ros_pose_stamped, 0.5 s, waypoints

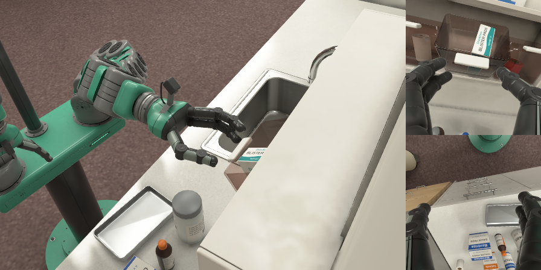R 414 -214 1161, 0 0 -100, 0 100 0, 126, tips 0 -75 146, 12 74 147, -12 74 147. L 882 3 1386, 99 13 -8, 14 -98 14, 71, tips 0 44 146, 12 -48 147, -12 -40 147. Camera 1163 -344 1865, -48 51 -71, 76 65 -5
right_pose: {position: {x: 0.4135, y: -0.2139, z: 1.1611}, orientation: {x: 0.000, y: -1.000, z: 0.000, w: 0.000}}
right_gripper: {position: 0.1261}
right_thumb: {thumb_x: 0.0000, thumb_y: -0.0749, thumb_z: 0.1456}
right_index: {index_x: 0.0115, index_y: 0.0736, index_z: 0.1467}
right_middle: {middle_x: -0.0115, middle_y: 0.0736, middle_z: 0.1467}
left_pose: {position: {x: 0.8822, y: 0.0034, z: 1.3859}, orientation: {x: 0.730, y: 0.100, z: 0.676, w: 0.004}}
left_gripper: {position: 0.0709}
left_thumb: {thumb_x: 0.0000, thumb_y: 0.0440, thumb_z: 0.1456}
left_index: {index_x: 0.0115, index_y: -0.0475, index_z: 0.1471}
left_middle: {middle_x: -0.0115, middle_y: -0.0405, middle_z: 0.1467}

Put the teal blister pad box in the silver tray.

right_pose: {position: {x: 0.4136, y: -0.2137, z: 1.1612}, orientation: {x: 0.000, y: -1.000, z: 0.000, w: 0.000}}
left_pose: {position: {x: 0.8961, y: -0.0013, z: 1.4272}, orientation: {x: 0.739, y: -0.044, z: 0.669, w: -0.067}}
left_gripper: {position: 0.0489}
left_thumb: {thumb_x: 0.0000, thumb_y: 0.0349, thumb_z: 0.1457}
left_index: {index_x: 0.0115, index_y: -0.0315, index_z: 0.1468}
left_middle: {middle_x: -0.0115, middle_y: -0.0330, middle_z: 0.1469}
